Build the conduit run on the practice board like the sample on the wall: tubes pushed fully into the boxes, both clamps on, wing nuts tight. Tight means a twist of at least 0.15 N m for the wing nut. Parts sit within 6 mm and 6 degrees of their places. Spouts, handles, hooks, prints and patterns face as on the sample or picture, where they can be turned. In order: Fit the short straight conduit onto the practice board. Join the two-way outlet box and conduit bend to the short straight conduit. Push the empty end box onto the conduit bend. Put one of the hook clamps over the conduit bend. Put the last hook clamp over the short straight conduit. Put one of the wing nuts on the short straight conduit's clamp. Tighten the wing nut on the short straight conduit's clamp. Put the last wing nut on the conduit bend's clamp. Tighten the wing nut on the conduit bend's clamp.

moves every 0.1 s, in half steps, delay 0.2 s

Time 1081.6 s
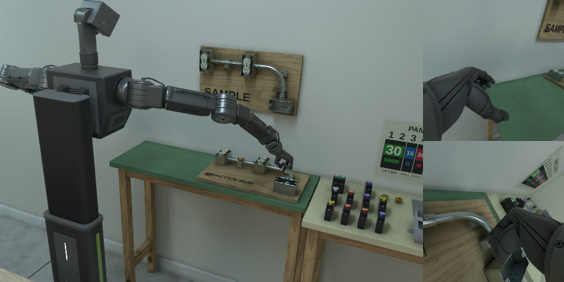C522 R586694650500600500599500510000t518537568i515538604m505536563r491534555l481532551e513611607 L378665726568570477456514411064t513499604i518422605m503423605r489422602l477421590e279604685

R482498461i500503501
R470498468
R460500482i500501500
R455498497
R464498516
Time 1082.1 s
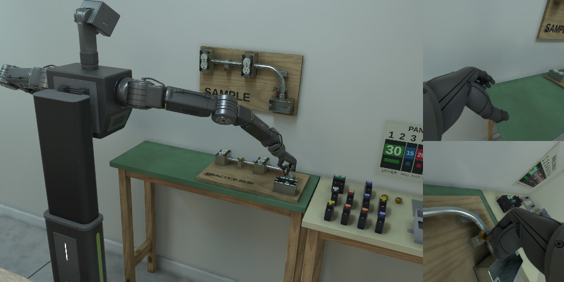C522 R586694643500600500600500510000t518537568i515541605m505536563r491534555l481532551e514609600 L378665725568570477456514411064t513499604i518422605m503423605r489422602l477421590e278604685

R480498534i499502500
R499498539
R514500536
R528498525
R538498513i499503501
